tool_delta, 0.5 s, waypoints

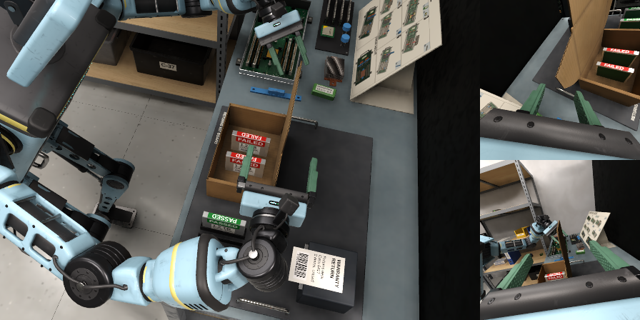R 119 655 407, 20 0 98, 98 0 -20, 110. L 181 751 747, 42 62 -66, -88 46 -12, 56. Base. Camera 942, 5 85 52, 100 -6 0

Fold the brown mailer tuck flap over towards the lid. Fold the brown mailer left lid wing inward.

R503501545499500500425 L506507543 B500500500
